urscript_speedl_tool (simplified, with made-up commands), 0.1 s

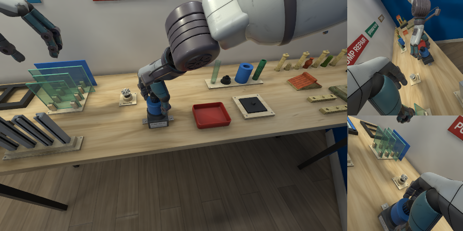R -57 324 340, 1 100 0, -64 0 77, 71, tips 21 12 153, 30 104 155, 5 104 154. L -377 180 386, 0 100 0, -93 0 -35, 61, tips 21 -17 153, 30 -99 155, 6 -99 154. Camera 1266, 0 75 66, 100 0 0

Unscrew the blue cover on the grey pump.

right: speedl(in_tool([-0.002, 0.004, -0.003, -0.02, -0.01, 1.55]), a=5)
right: rq_move(103)
right: set_thumb([0.000, 0.000, 0.000])
right: set_index([0.000, 0.000, 0.000])
right: set_middle([0.000, 0.000, 0.000])
left: speedl(in_tool([0.000, 0.000, 0.000, 0.00, 0.00, 0.00]), a=5)
left: rq_move(123)
left: set_thumb([0.000, 0.000, 0.000])
left: set_index([0.000, 0.000, 0.000])
left: set_middle([0.000, 0.000, 0.000])
